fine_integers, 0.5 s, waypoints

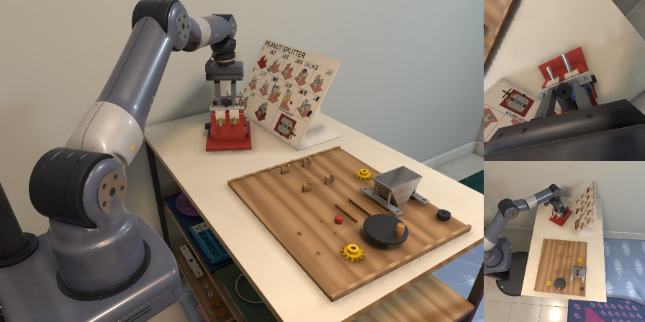R 612 338 1003, 0 0 -100, -69 72 0, 35. Base. Camera -42 -532 1423, 54 67 -51, 76 -65 -3
61178,33771,100269,11678,-29122,18,3524,0,0,0

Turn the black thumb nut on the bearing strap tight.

61200,33788,100337,18330,-25432,-109,3521,-3,20,-2
